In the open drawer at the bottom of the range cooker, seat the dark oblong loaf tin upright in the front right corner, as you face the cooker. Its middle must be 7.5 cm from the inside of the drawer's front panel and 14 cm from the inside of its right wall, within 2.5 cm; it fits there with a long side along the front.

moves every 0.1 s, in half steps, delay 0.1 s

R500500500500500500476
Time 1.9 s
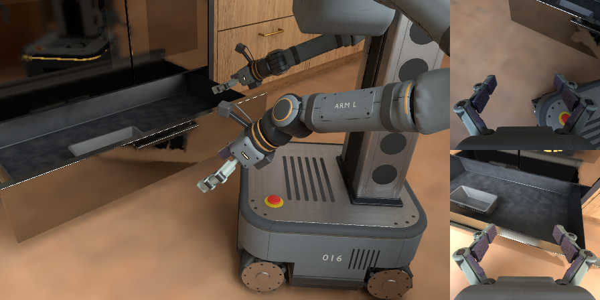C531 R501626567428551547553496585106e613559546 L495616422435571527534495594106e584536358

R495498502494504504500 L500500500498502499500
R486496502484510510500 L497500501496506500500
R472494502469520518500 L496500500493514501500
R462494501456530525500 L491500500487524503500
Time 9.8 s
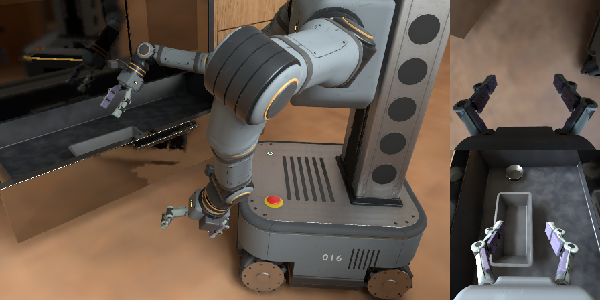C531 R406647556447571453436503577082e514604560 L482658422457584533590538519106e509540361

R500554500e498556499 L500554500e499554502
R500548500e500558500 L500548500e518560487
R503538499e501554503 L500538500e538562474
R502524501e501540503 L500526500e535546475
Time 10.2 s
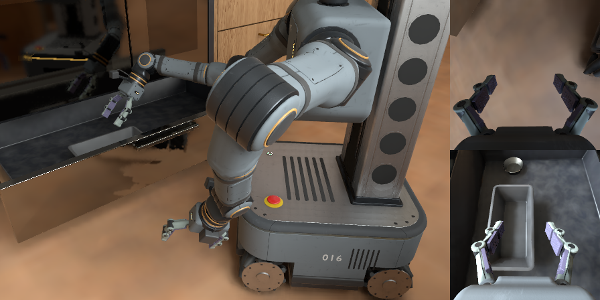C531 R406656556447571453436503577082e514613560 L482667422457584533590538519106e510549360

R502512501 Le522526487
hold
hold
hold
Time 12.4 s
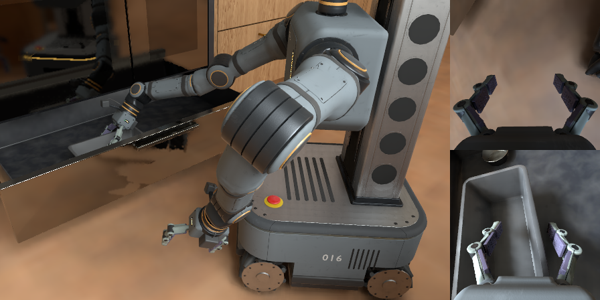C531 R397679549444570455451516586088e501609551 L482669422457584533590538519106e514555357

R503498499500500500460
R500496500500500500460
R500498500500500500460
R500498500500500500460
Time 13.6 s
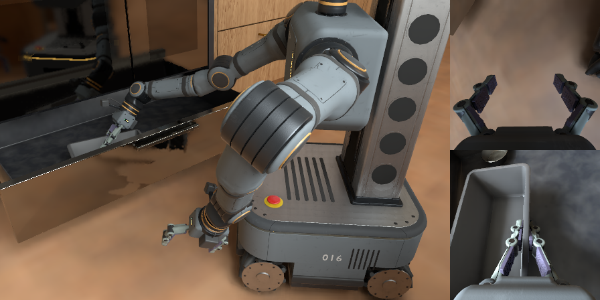C531 R397678550444570456451515586007e503611552 L482670422458584533590538519106e514555357

R580460554497494501500
R604474569497492501500
R618486581498490499500
R625494584498490499500
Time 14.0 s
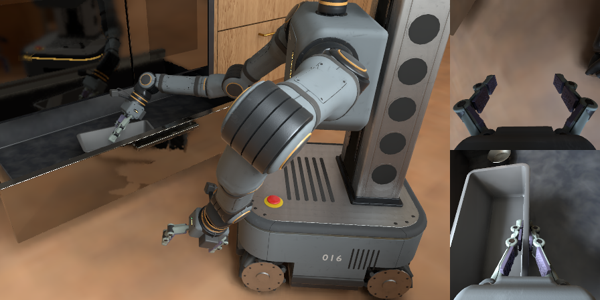C531 R407671556445570455450515585007e515620558 L482670422457584533590538519106e515555357

R627496585498488499500
R628498588498488499500
R628498588498488499500
R627498590498490499500
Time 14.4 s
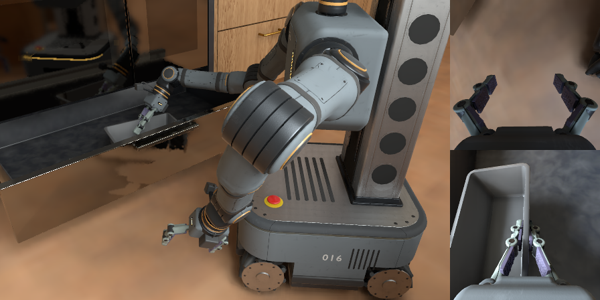C531 R426671569447570452445515582007e533623571 L482669422457584533590538519106e515555357

R627496590498490499500
R627496590498490499500
R627496590498490499500
R625498589500490500500
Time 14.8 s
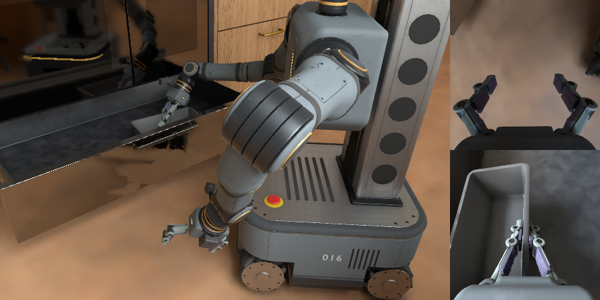C531 R446671583450570449441515579007e549616584 L482669422457584533590538519106e514555357

R622498587501492498500
R615500583501492498500
R603500575
R592502567498494499500
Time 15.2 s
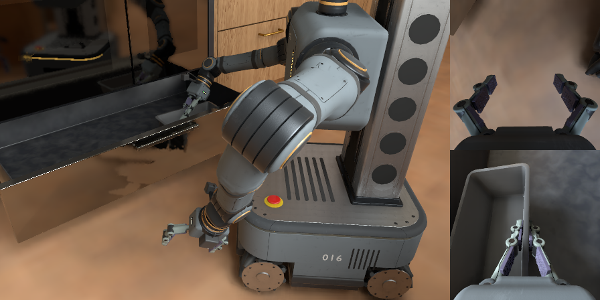C531 R465672596452570447437515576007e561603594 L482669422457584533590538519106e514555357

R575502556498494499500
R560500544
R539498529
hold
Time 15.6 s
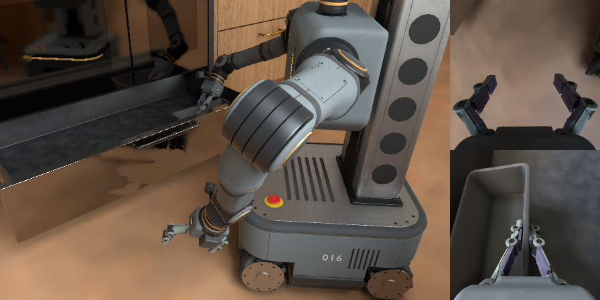C531 R477673605454569445434516574007e564596598 L482669422457584533590538519106e514555357

hold
hold
hold
R511500501
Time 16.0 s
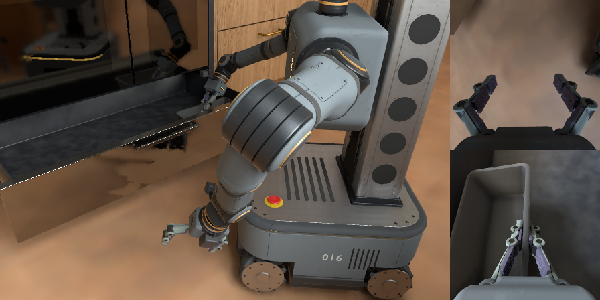C531 R480673607454570445434516574007e565594598 L482669422457584533590538519106e514555357

R519504503
R528512503
R529518504
R523520503
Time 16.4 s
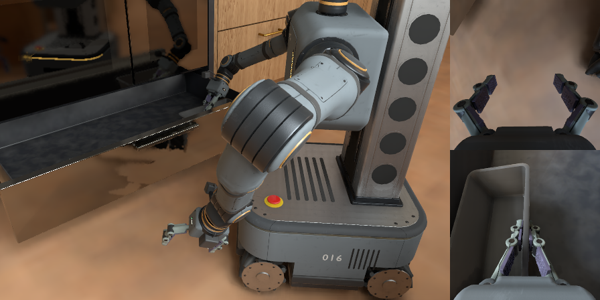C531 R482674608454570445434515574007e565594598 L482669422457584533590538519106e514555357

R515522501
R507518499
R504514500499500497500
hold
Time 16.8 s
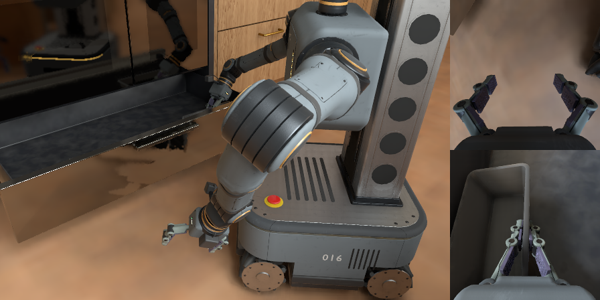C531 R485678608454569445434516574007e566596597 L482669422457584533590538519106e514555357

hold
R500498500
hold
hold
R501500498501500503540
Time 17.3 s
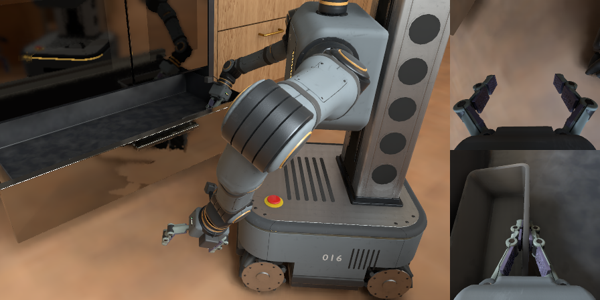C531 R485679608455570444435517574007e565598596 L482669422457584533590538519106e514555357

hold
hold
R500498500
hold
